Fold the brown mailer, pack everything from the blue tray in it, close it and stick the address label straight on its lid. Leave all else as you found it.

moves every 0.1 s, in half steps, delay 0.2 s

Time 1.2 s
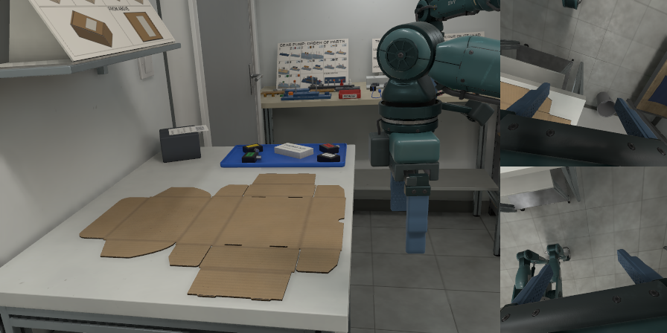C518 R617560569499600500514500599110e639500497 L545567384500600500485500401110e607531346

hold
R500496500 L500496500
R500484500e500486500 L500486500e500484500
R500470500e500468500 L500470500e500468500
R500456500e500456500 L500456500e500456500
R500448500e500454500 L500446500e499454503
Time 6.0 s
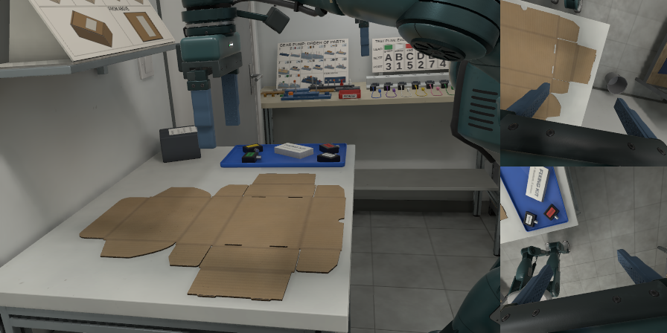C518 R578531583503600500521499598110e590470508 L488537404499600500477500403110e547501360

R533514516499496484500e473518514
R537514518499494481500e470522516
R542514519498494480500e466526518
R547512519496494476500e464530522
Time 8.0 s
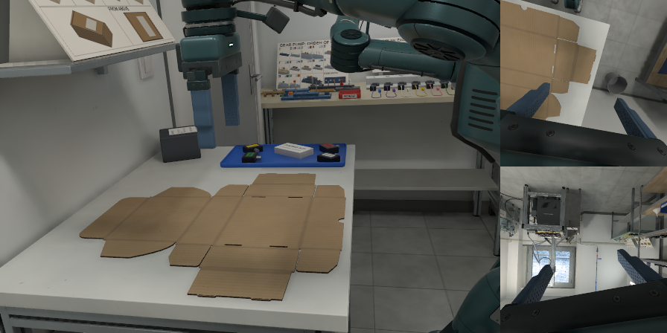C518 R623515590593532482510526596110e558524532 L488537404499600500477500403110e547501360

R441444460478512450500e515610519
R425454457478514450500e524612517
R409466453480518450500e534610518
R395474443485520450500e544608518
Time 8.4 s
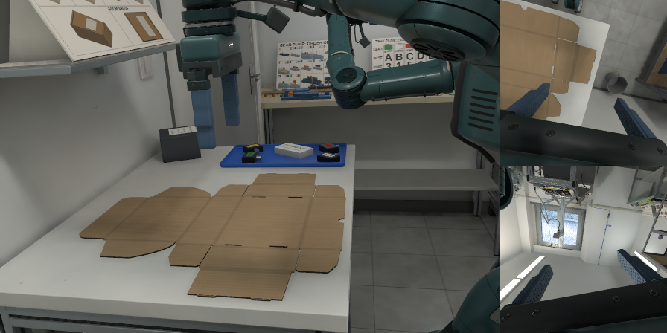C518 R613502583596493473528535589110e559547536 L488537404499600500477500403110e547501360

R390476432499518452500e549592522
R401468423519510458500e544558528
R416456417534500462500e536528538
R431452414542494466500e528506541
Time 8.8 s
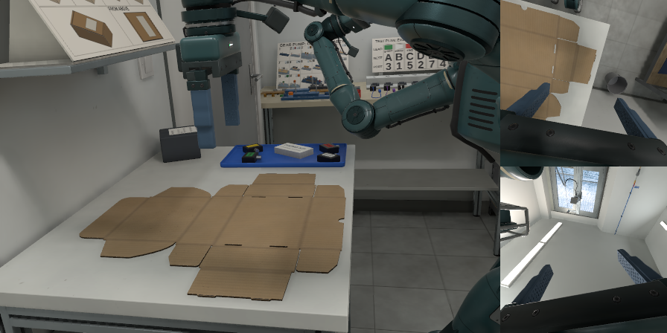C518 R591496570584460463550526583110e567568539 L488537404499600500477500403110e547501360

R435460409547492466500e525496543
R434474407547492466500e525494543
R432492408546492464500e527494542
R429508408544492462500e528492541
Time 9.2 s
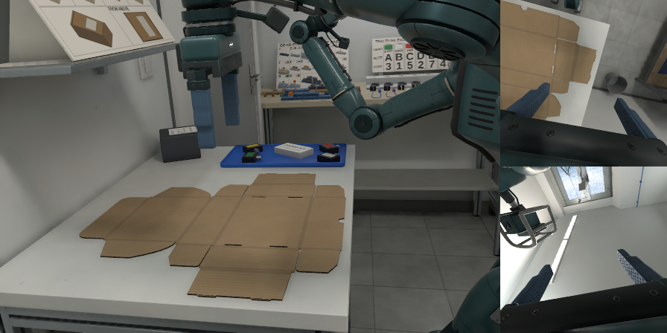C518 R576488551574452453548488587110e573571547 L488537404499600500477500403110e547501360

R430522412543494461500e530492540
R431538417541496460500e529492538
R427552414541500460500e527488535
R421560409538508467500e516482528
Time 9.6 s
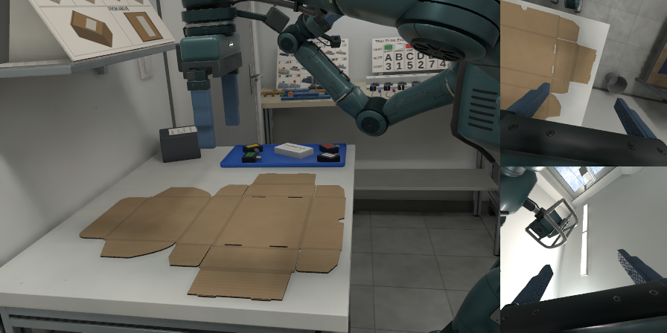C518 R561491533564450441534450580110e579570555 L488537404499600500477500403110e547501360

R411568396537520480500e500472517
R401576384539532493500e483466504
R393586379543540507500e472460495
R393600387548540520500e467452491
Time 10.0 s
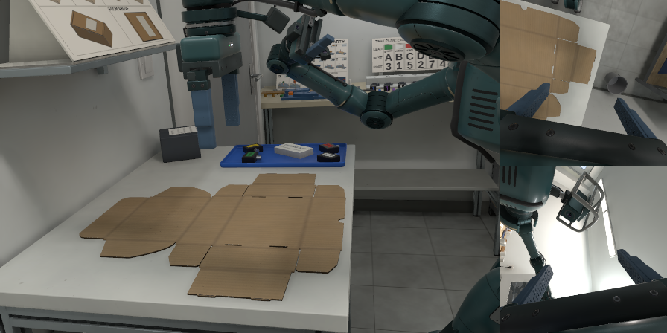C518 R543506512548456424527425560110e582567560 L488537404499600500477499403110e547501360

R397610403552538530500e467448491
R403616426554534533500e472448490
R407622450557530536500e476452490
R411620473559526540500e479452490
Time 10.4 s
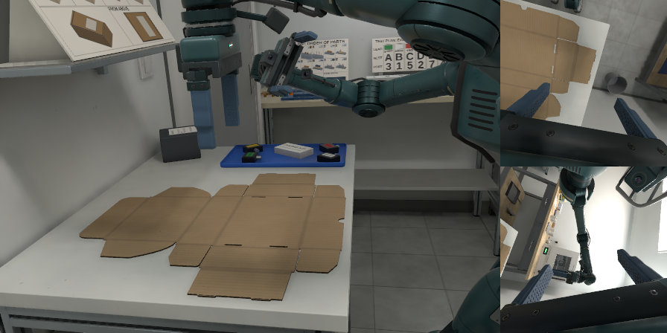C518 R524525493531486406547416528110e576559559 L488537404499600500477499403110e547501360

R417614496560520541500e482452491
R425604515562514540500e482446491
R437592531560506539500e483450490
R446580542558498535500e483452485
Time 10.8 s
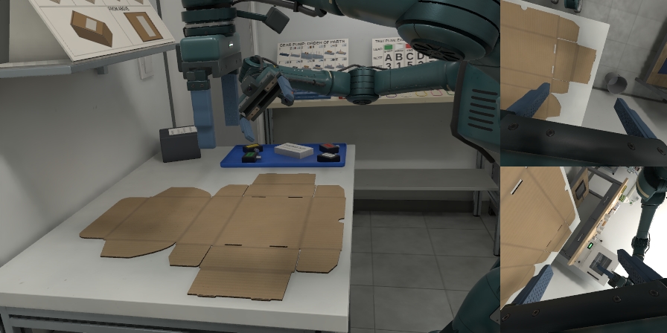C518 R504554487509537408572433480110e571550556 L488537404499600500477499403110e547501360

R458568546558490531500e482458481
R471552546556484525500e485454481
R481542547554482519500
R487528548549480515500
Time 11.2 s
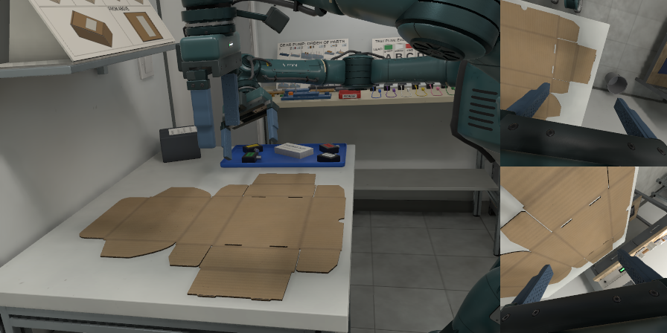C518 R494571496499573432586465462110e567540553 L488537404499600500477499403110e547501360

R490520546547480512500
R490510546544482508500
R493504543541484506500e491464480
R494498541535486505500e493466483
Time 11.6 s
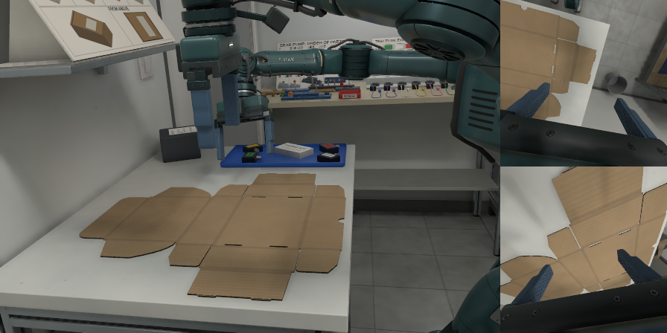C518 R492577505499592461593487466110e564533549 L488537404499600500477499403110e547501360

R494496538529488504500e495474486
R495494532524490503500e494480487
R496494527520492501500
R496494519514494500500
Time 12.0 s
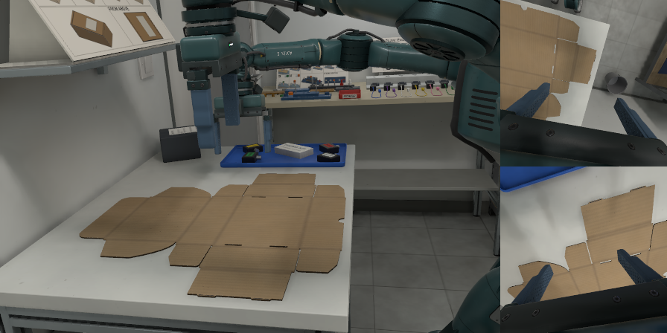C518 R491576513498598482596497474110e563526545 L488537404499600500477499403110e547501360

R498496511510496500500
R499498506
hold
hold
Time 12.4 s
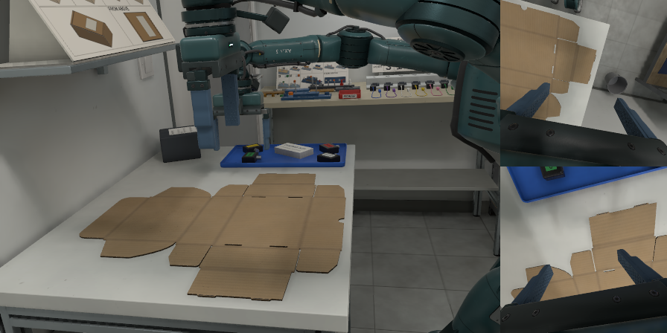C518 R490575517498600493598500478110e562524543 L488537404500600500477500403110e547501360

hold
R503530505500502500460 L489526505502476499460
R505554511500502500460 L476550511501452497460
R503544512500500500460 L470564513501442497460
R502516503500500500460 L470562513501440497460
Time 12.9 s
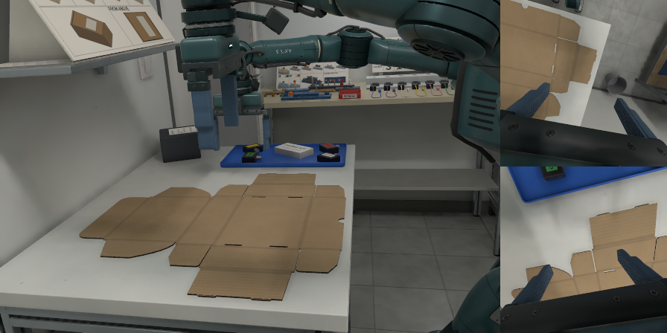C518 R490577518498600493597500478105e562525543 L488539404500600500483500401108e546501360

R502500499500500500460 L472560512502438499460
R500500500500500500460 L472562512502436499460e484514519
R498502501500500500460 L470562513503436498460
R500500500500500500460 L471560515503434498460
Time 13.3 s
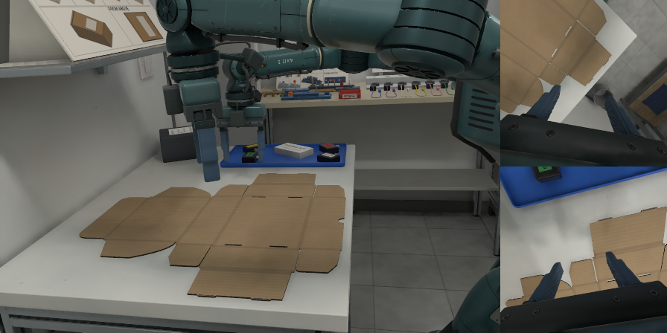C518 R491583519498600494597500477074e563527545 L482550406502600501520500402076e542506364

R500498500500500500460 L472560512502436499460
R500498500500500500460 L472560512501436497460
R500500500500500500467 L472560512502438496464
L472562512502438499500
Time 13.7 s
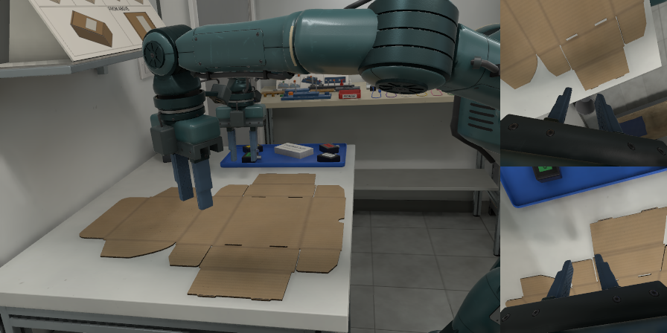C518 R491583519498600494597500477038e563527545 L476563409502600503563501422040e538510368

L472562512502440499500
L474556511502446499500e485520527
L482536510502466499500e492514517
Le497504507
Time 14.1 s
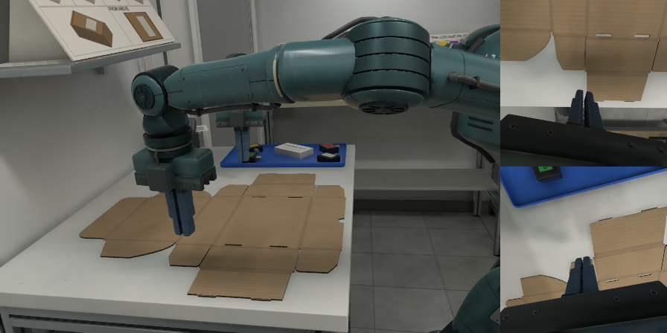C518 R491583519498600494597500477002e563527545 L470576412502600505591500458004e534516373

L500500500
hold
L500500500500500500500
hold
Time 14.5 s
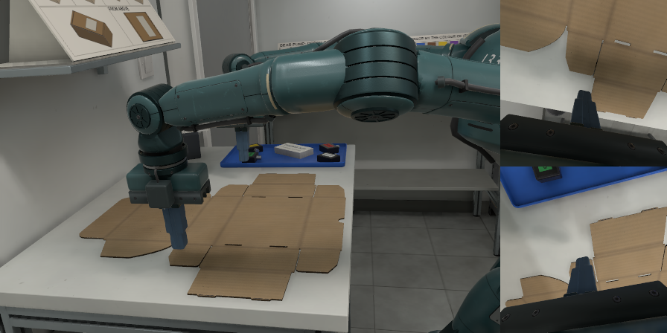C518 R491583519498600494597500477000e563527545 L467582413502600507597500477000e533518376

R500524500 L500524500
R498566501 L502568499
R499586503 L501588497
R498566501 L499568498
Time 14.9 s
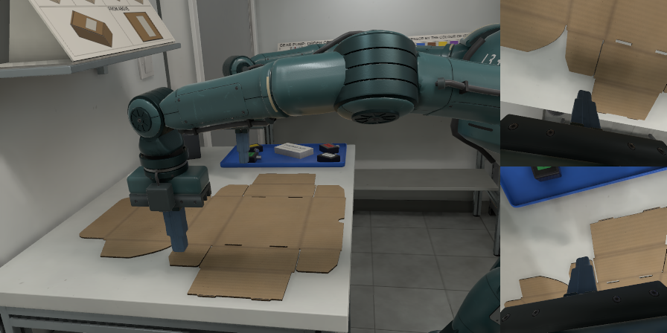C518 R491586519498600494597500477000e563528545 L467585413502600507597500477000e533518376

R500532500498500501500 L500532500
R500512500 L501518502
hold
hold
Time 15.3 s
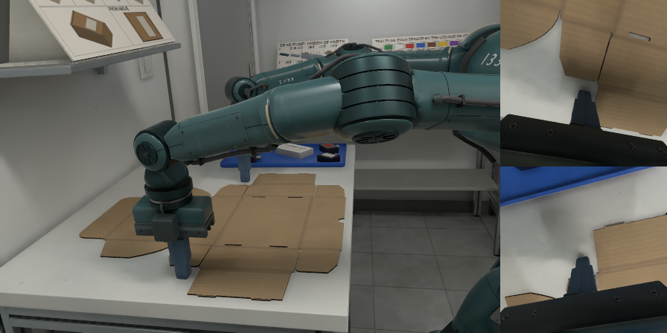C518 R491596519498600493597501477000e562534545 L467595413501600507597501477000e531524375

R511508498 L512512499
R523506494 L524506496
R538504491 L539506493
R546506490 L546506490
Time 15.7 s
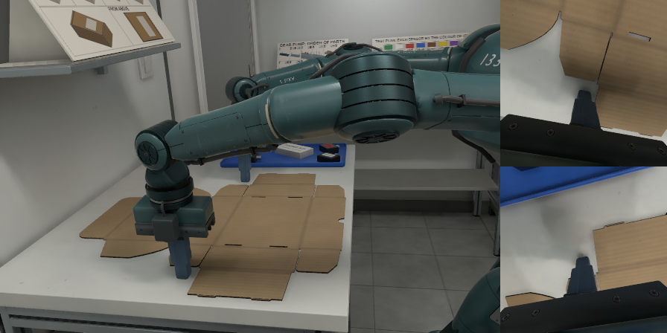C518 R491596519497600493597501477000e563534546 L468595413500600507597501477000e532523375

R546506490 L545506488e517498457
R539506490 L539508490e514502464
R535506491 L535508491e515502468
R530506491 L532508493e513498477
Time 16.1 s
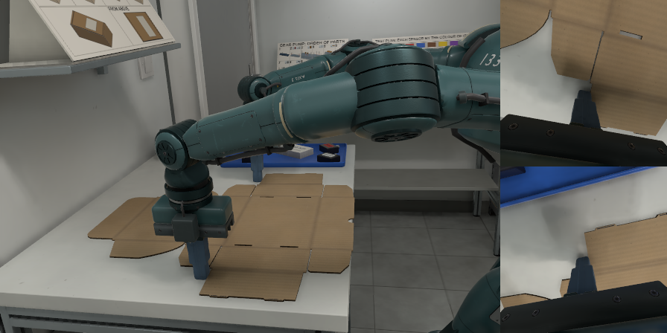C518 R499596518497600493597501477000e567533553 L475595411500600507597501477000e535521367

L521508495
R511506498
hold
hold
